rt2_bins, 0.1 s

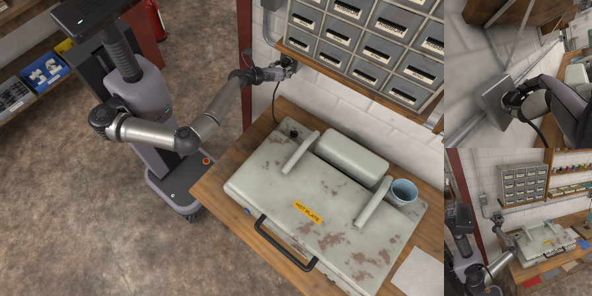R 360 434 274, -12 95 -30, 98 15 9, 25, tips 13 21 104, 17 59 105, 3 58 105, -10 56 102. Camera 738 -230 1049, -37 29 -88, 74 67 -9

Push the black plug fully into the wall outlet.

0 128 128 128 128 128 128 224 128 117 132 128 135 130 128 132 130 128 130 129
